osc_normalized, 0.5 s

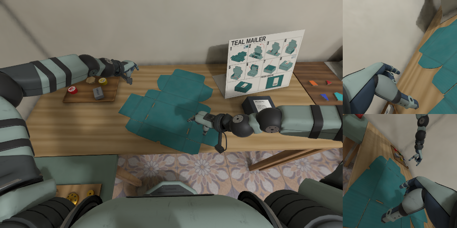R 388 -115 111, 13 15 -98, 65 73 19, 51, tips 13 -4 105, 13 82 106, 5 37 62, -8 34 55. L 668 175 143, 21 -9 -97, -91 35 -23, 52, tips 13 5 105, 13 -83 105, 5 -37 62, -8 -34 55. Base. Head -1 58. Camera 124 -2 643, 53 -1 -85, -2 -100 0

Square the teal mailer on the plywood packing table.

[-0.197, -0.077, -0.261, 0.012, -0.027, 0.156, -0.27, 0.000, 0.000, 0.000, 0.000, 0.000, 0.000, 0.000, 0.000, 0.000, 0.000, 0.000, 0.000, 0.294, -0.171, -0.441, 0.013, 0.033, 0.073, -0.27, 0.000, 0.000, 0.000, 0.000, 0.000, 0.000, 0.000, 0.000, 0.000, 0.000, 0.000, 0.000, 0.000, 0.000, 0.000, 0.000, 0.000]
